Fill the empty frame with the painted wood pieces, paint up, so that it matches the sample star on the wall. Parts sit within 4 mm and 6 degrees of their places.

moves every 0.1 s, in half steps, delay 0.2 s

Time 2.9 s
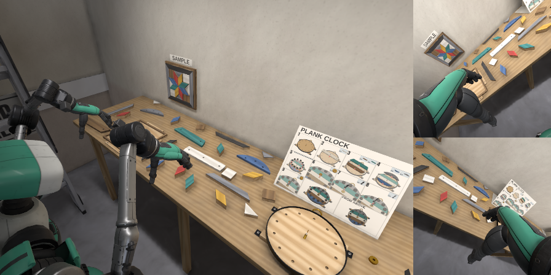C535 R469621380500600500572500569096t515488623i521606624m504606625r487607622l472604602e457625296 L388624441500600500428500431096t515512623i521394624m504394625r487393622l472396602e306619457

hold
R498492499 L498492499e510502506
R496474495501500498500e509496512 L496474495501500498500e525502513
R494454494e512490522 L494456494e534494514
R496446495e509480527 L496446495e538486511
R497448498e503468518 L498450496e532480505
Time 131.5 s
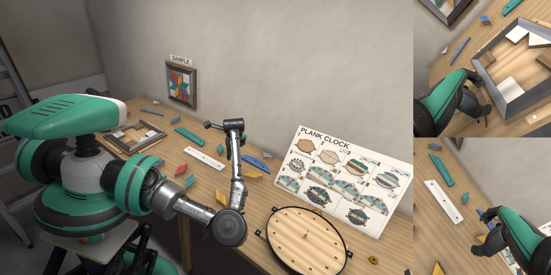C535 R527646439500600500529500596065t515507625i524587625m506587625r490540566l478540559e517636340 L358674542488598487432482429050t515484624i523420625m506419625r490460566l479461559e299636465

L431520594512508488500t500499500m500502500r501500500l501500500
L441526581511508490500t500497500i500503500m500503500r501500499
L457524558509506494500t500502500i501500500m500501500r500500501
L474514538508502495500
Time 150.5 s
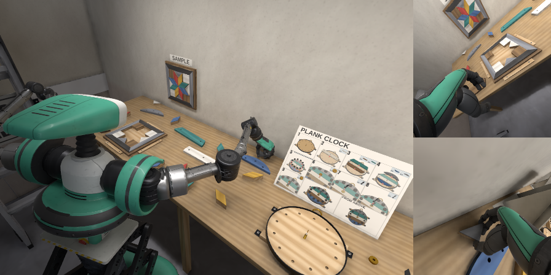C535 R580687482500600501598500482030t515519624i524575626m506551624r491540560l479540555e521638407 L327646503500600500434500425040t515480624i524426625m506426625r490460566l478461559e276634420

Rr500501498l500501498
hold
R500498500
R500492500i499493499m500499500r500501499l500501499
R500484500
R498466499t500510499i499491499m500498500r500502499
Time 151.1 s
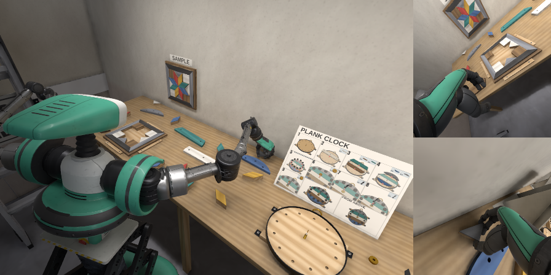C535 R580687482500600501598500482029t515519624i524575626m506551624r490541557l478541552e521638407 L327646503500600500434500425040t515480624i524426625m506426625r490460566l478461559e276634420

R498450499
R500440500497500501500t500511498
R500440500
R499452502e495476509
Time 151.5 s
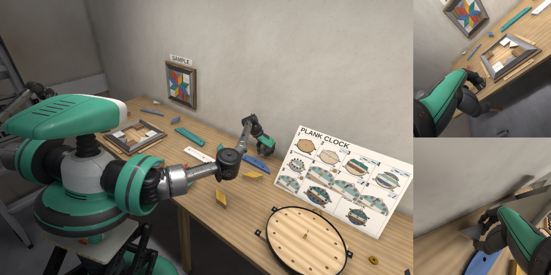C535 R580681482500600502598500482028t515520625i525575626m506550625r490543556l478542551e521636407 L327646504500600500434500425040t515480624i524426625m506426625r490460566l478461559e276634420

R500468500i498491498e497480505
R500484500
Rt501511498
hold
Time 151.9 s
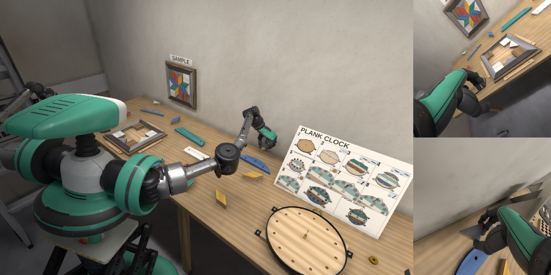C535 R580670482500600500598500482028t515520624i525575626m506550625r490543556l478542551e520632408 L327646504500600500434500425040t515480624i524426625m506426625r490460566l478461559e276633420

hold
B500501500
B503506496
Rt500512498i498490498 B507514490
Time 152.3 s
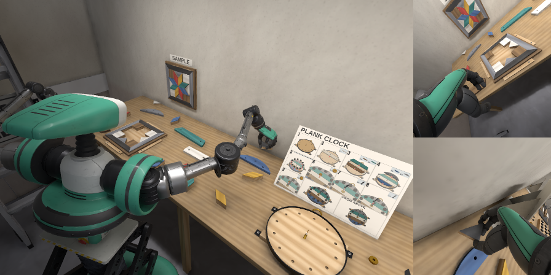C535 R580670482500600500598500482028t516520624i525575626m506550625r490543556l478542551e520631408 L327646504500600500434500425040t515480624i524426625m506426625r490460566l478461559e276633420

B512525482
B516534475
B521543469
B525550464
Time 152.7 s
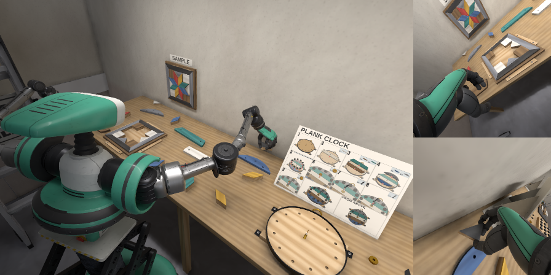C535 R579670481499600501598501479028t516520624i524575626m506550625r490543556l478542551e516631409 L327646509499600501432500427040t515480624i524426625m506426625r490460566l478461559e273633427

B528556459
B530559456
B532561454
B532562454
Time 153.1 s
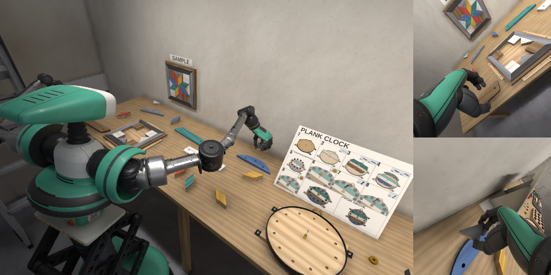C535 R572670478500600500595500470028t515520624i524575626m506550625r490543556l478542551e503631413 L325646532500600500425500434040t515480624i524426625m506426625r490460566l478461559e263633456

B531560456
B529557459
B526551462
B522544467
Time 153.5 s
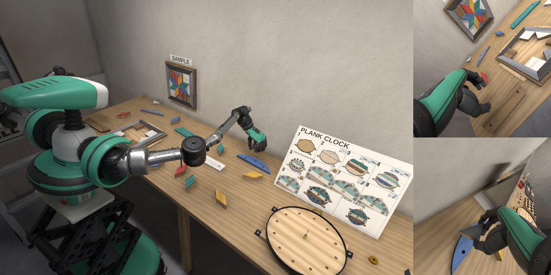C535 R564670475500600500590500457028t515520624i524575626m506550625r490543556l478542551e487631419 L326646561500600500417500445040t515480624i524426625m506426625r490460566l478461559e255633493

B517536474
B513527481
B508516488
hold
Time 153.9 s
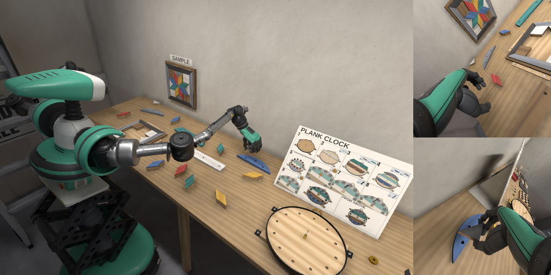C535 R558670474500600500586500449028t515520624i524575626m506550625r490543556l478542551e476631425 L329646582500600500412500453040t515480624i524426625m506426625r490460566l478461559e252633521

hold
hold
hold
hold
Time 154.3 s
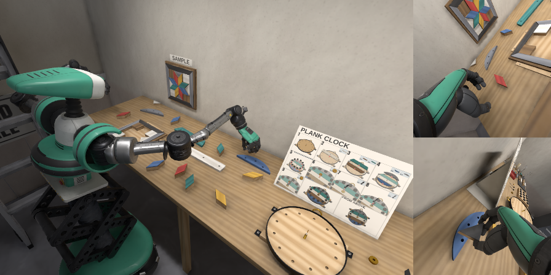C535 R557670473500600500585500447028t515520624i524575626m506550625r490543556l478542551e474631427 L330646586500600500411500455040t515480624i524426625m506426625r490460566l478461559e252633528

hold
hold
hold
R488500504500490500500m500500501
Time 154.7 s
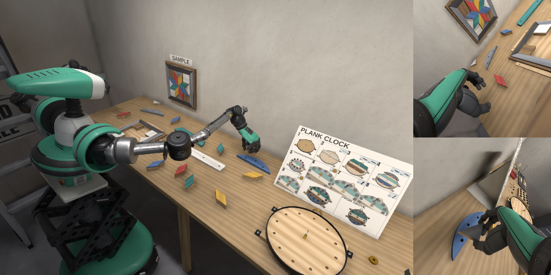C535 R557670473500600500585500447028t515520624i524575626m506550625r490543556l478542551e474631427 L330646586500600500411500455040t515480624i524426625m506426625r490460566l478461559e252633528

R472500511500478500500
R449498518500460500500
R426498525500442500500
R408500531501428503500
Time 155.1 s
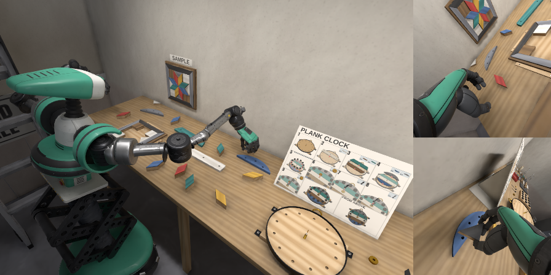C535 R555670474500600500588500453028t515520624i524575626m506550625r490543556l478542551e474632423 L330646586500600500411500455040t515480624i524426625m506426625r490460566l478461559e252633528

R399500534501420503500
R395500537501418503500
R393498537501416503500
R394500538501416503500
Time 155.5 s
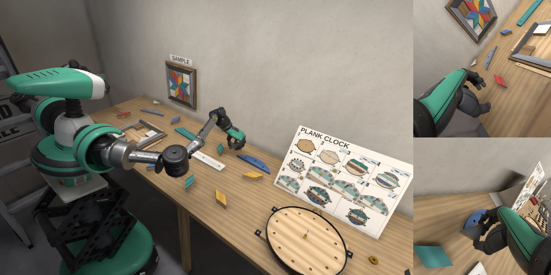C535 R537670480500600500600500499028t515520624i524575626m506550625r490543556l478542551e472634404 L330646586500600500411500455040t515480624i524426625m506426625r490460566l478461559e252633528

R395500537501416503500
R395500537501416503500
R395498537501416503500
R394498538501418503500
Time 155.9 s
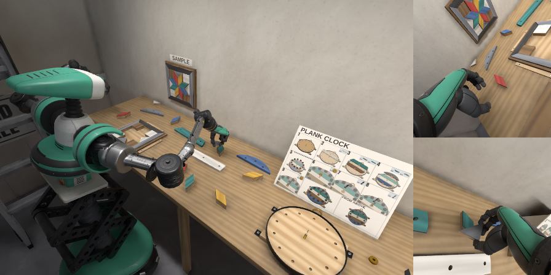C535 R515670488501600499583500556028t515520624i524575626m506550625r490543556l478542551e469634393 L330646586500600500411500455040t515480624i524426625m506426625r490460566l478461559e252633528

R394500538501418503500e502492501
R396500539501416503500
R397498538501416503500
R395502537501416503500
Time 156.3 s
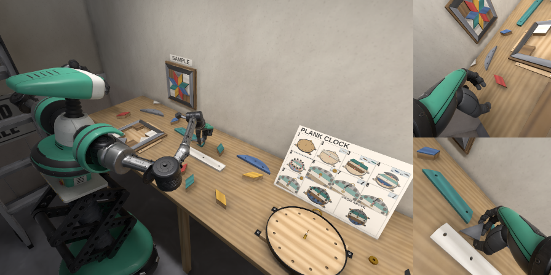C535 R493670495501600499538500593028t515520624i524575626m506550625r490543556l478542551e467634390 L330646586500600500411500455040t515480624i524426625m506426625r490460566l478461559e252633528

R394504538501416503500
R394508538501416503500
R396508539501416503500
R396508539501416503500
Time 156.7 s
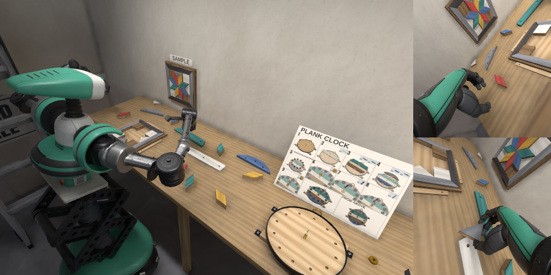C535 R471671502501600500479501598028t515520624i524575626m506550625r490543556l478542551e470634397 L330646586500600500411500455040t515480624i524426625m506426625r490460566l478461559e252634528

R396510539499416502500
R394510538499418502500e510508602
R394510538499418502500e502506611
R395510537499418502500e492508617
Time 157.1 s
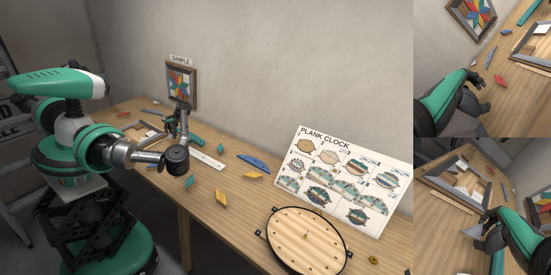C535 R450673510501600500427501569028t515520624i524575626m506550625r490543556l478542551e474637413 L330646586500600500411500455040t515480624i524426625m506426625r490460566l478461559e252634528

R395512537499418502500e480512624
R395510537501418503500e468510628
R395510537502420501500e454508632
R395508537500420500500e439504629
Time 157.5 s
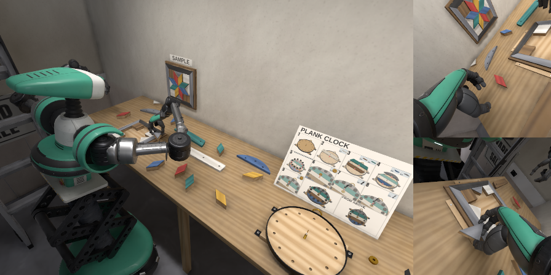C535 R428675518500600500401500516028t515520624i524575626m506550625r490543556l478542551e472638438 L330646586500600500411500455040t515480624i524426625m506426625r490460566l478461559e252633528

R397508538500420500500e424502624
R404510535500424500500e417498613
R414508529500434500500e416496594
R435506521500450500500i498490498m500499499e431498566
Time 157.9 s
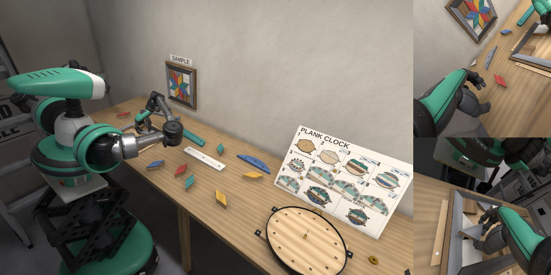C535 R406677525500600500409500458028t515520624i524575626m506550625r490543556l478542551e460640464 L330646586500600500411500455040t515480624i524426625m506426625r490460566l478461559e252633528

R458502514502468501500e454494540
R481502505503486499500e480496518
R496500500501496498500
hold
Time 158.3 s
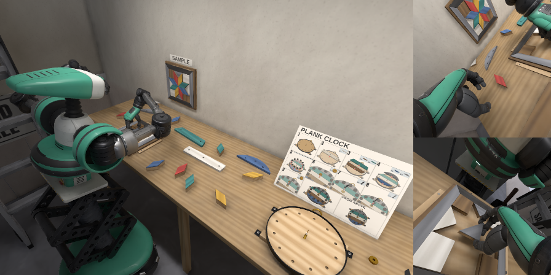C535 R392679530500600500431500427027t515520624i524575626m506550625r490543556l478542551e446639479 L330646586500600500411500455040t515480624i524426625m506426625r490460566l478461559e252633528

hold
hold
R502504501
R501510503499500502500
R502520504497498501500
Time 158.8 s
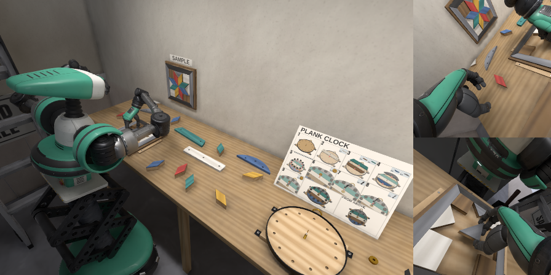C535 R391679530500600500433500426027t515520624i524575626m506550625r490543556l478542551e445639480 L330646586500600500411500455040t515480624i524426625m506426625r490460566l478461559e252633528

R504528505496498500500
R504524505496498500500
R503516502
R500508500498500499500
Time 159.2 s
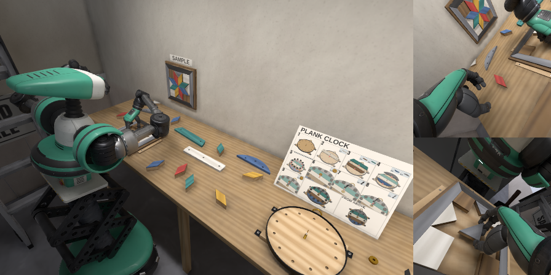C535 R392683531500600498433499426027t515520624i524575626m506550625r490543556l478542551e444641481 L330646586500600500411500455040t515480624i524426625m506426625r490460566l478461559e252633528

hold
hold
hold
Rt500506499i499495499
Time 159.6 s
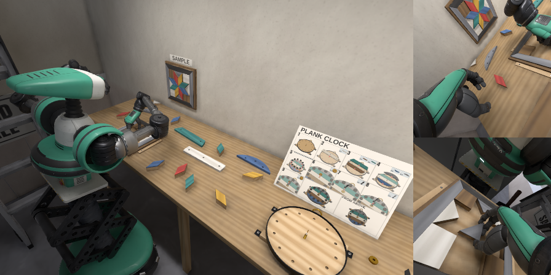C535 R392685531500600496433498425027t515520624i524575626m506550625r490543556l478542551e443642481 L330646586500600500411500455040t515480624i524426625m506426625r490460566l478461559e252633528

Rt499500500i500499500
Rt500499500i500501500m500501500
Rt500499500i500502500m500502500
Rt500498500i500502500m500503500
Rt500497500i500502500m500504500
Rt500493500i499508500m500515501r500500503l500499503
Rt500489500i499512500m500522501r500499504
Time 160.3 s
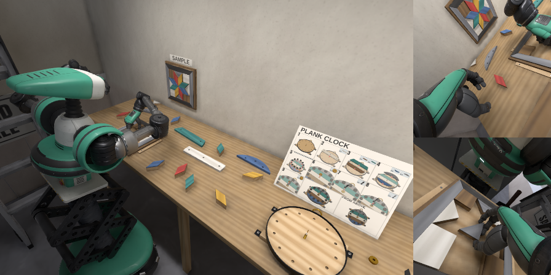C535 R392685531500600497433498425032t515518625i525578626m506551624r490543556l478542551e443642481 L330646586500600500411500455040t515480624i524426625m506426625r490460566l478461559e252633528

Rt500492500m500524501r500498507l501498506
Rt500497500i500503500m500518500
Rt500502500i500498500r499501503l500500503
Rt500503500i500496500r500500502l500500502
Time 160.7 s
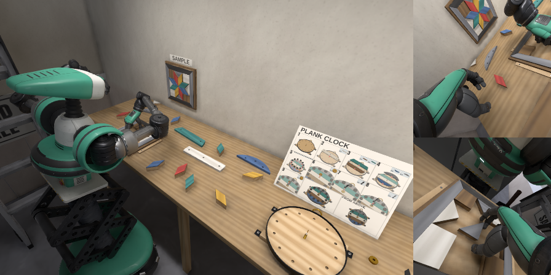C535 R392685531500600497433498425059t515508625i524589626m506574626r490541561l478540555e443642481 L330646586500600500411500455040t515480624i524426625m506426625r490460566l478461559e252633528

Ri500496500r500500502
Ri500497500
Rr500499501l500500501
Rr500499501
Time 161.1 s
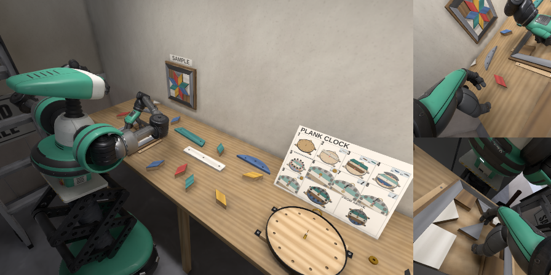C535 R392685531500600497433498425059t515510625i524585626m506583625r490541565l478539559e443642481 L330646586500600500411500455040t515480624i524426625m506426625r490460566l478461559e252633528

hold
R500494500
R500486500
R500478500502508501500t500502500m500499500
R501474498502518501500t500506500i500498500m500497500r500500499l501500499
R504474498503534499500t499500500i500501500m500499500r499500500l501500500e531488477
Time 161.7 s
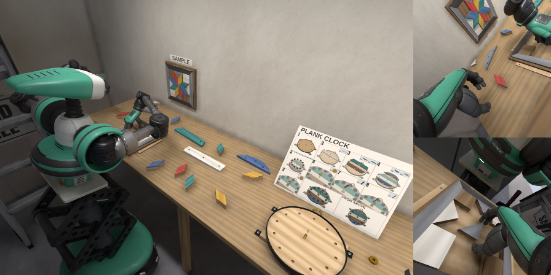C535 R392684532500600497433498425059t515510625i524584626m506583625r490540566l478539560e443641481 L330646586500600500411500455040t515480624i524426625m506426625r490460566l478461559e252633528

R504478498503552499500t500504500i500498500m500497500r500500499e544492463
R505486496503568499500t500501500m500498500r500500501e553498453
R505494496502576501500i500500499e556504443
R505496496502578501500t500506499i500497499m500496499r500500499l500500499
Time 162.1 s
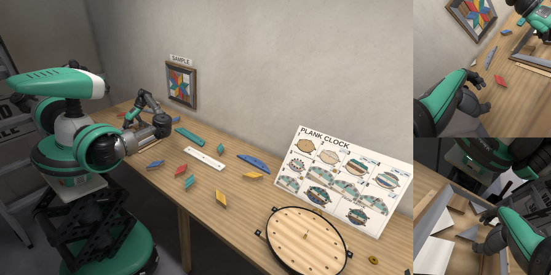C535 R392679531500600498418499443054t515513625i524583626m506581625r490540566l479539559e449639477 L330646586500600500411500455040t515480624i524426625m506426625r490460566l478461559e252633528

R505496496502578501500t500501500i500496500m500498500r500501500l500499500
R505496496502580501500t500503500i500497501m500498500r500500499l500499500e547488439
R504496498502580501500t500499500i500498500r500500501l500500501
R504498498500580500500t500502500m500499500
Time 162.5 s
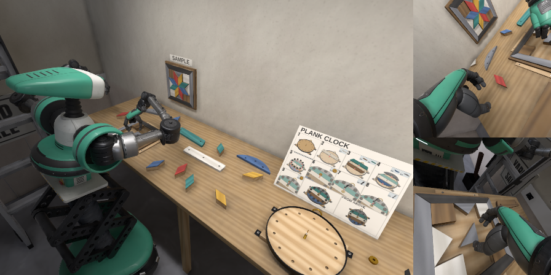C535 R393678531500600499400500495046t515518624i524580625m506577625r490540565l479539559e460640465 L330646586500600500411500455040t515480624i524426625m506426625r490460566l478461559e252633527

R504496498500578500500t500499500i500498500
R503498495502578501500e519460458
R503498495503580499500t500499500
R504498498501580498500
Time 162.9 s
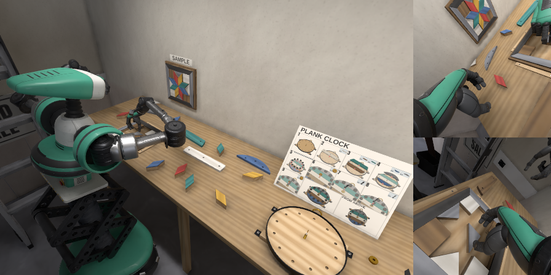C535 R394677530499600500413500550044t515518624i524577625m506577625r490540566l479539560e467635454 L330646586500600500411500455040t515480624i524426625m506426625r490460566l478461559e252634528

R504498498500580500500
R504498498500576500500
R503498499500570500500
R501498498500556500500
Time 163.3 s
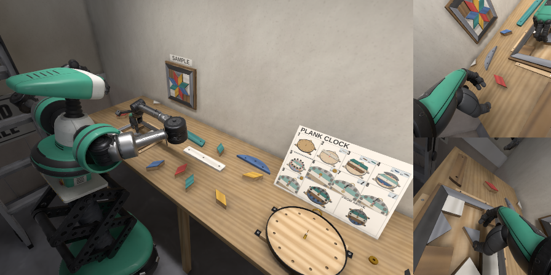C535 R395677530500600500454500589045t515517624i524577626m506576625r490540566l479539560e469627449 L330646586500600500411500455040t515480624i524426625m506426625r490460566l478461559e252633528

R500498500500540500500
R500500500500524500500e492488514
R500500500
hold
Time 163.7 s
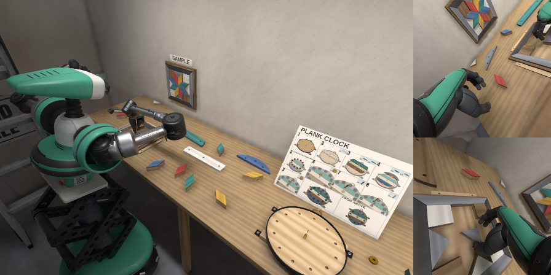C535 R396677529499600500493500600045t515517624i524577626m506576625r490540566l479539560e467624453 L330646586500600500411500455040t515480624i524426625m506426625r490460566l478461559e252634528

hold
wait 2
R500504500
R500508500
R499518497
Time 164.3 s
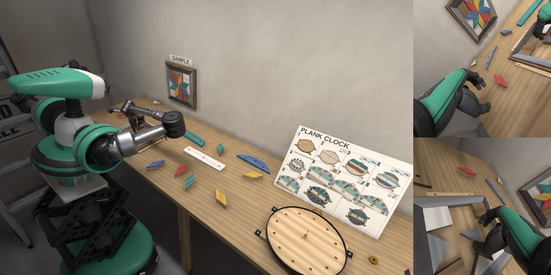C535 R396677529500600500497500600045t515517624i524577626m506576625r490540566l479539560e466623454 L330646586500600500411500455040t515480624i524426625m506426625r490460566l478461559e252633528

R499524497
R498528499500498500500
R498528499t500503500i500497500m500497500
R500522500t500505500i500495500m500495500
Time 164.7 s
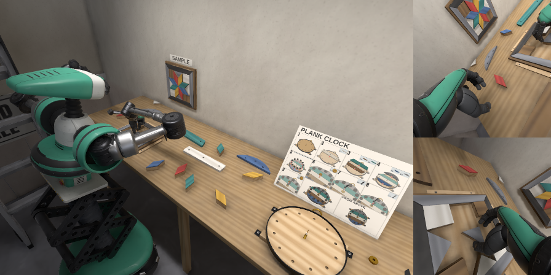C535 R396681529500600500497500600045t515517624i524577626m506576625r490540566l479539560e466625454 L330646586500600500411500455040t515480624i524426625m506426625r490460566l478461559e252633528

R500514500t500505500i500495500m500495500
Rt500504500i500494500m500495500
Rt500504500i500494500m500495500
Rt500504500i500494500m500495500
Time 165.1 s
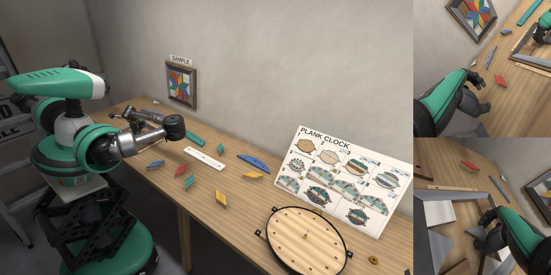C535 R395685529500600500496500600036t515521624i524572626m506572625r490540566l479539560e466628454 L330646586500600500411500455040t515480624i524426625m506426625r490460566l478461559e252633528

Rt500499500i500497500m500498500
Rt500504499i500498499m500499499r500500499l500500499
Rt500510498i499497499m500497499r500500497l501500497
Rt501514497i499496498m500496498
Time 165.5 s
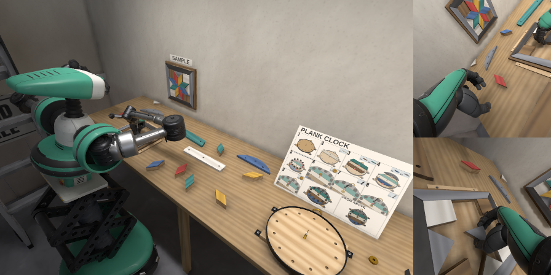C535 R395685529500600500496500600030t515522625i524567626m506568626r490540566l479539560e466628454 L330646586500600500411500455040t515480624i524426625m506426625r490460566l478461559e252633528

Rt501512498i499495499r500500497l501501497
Ri499493498m500494498r500500497l501500497
Rr500500497l500500498
Rr500500497l500500498
